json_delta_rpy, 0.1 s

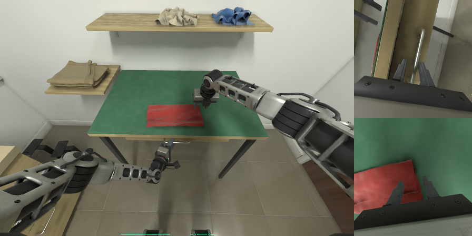R 612 -125 858, 27 6 -96, 4 -100 -5, 49. L 474 24 721, 90 -39 -22, -24 0 -97, 31. Base. Head 0 50. Camera 117 0 1350, 64 0 -77, 0 -100 0

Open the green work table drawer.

{"left": {"position": {"x": 2.2, "y": -0.9, "z": -0.6}}}
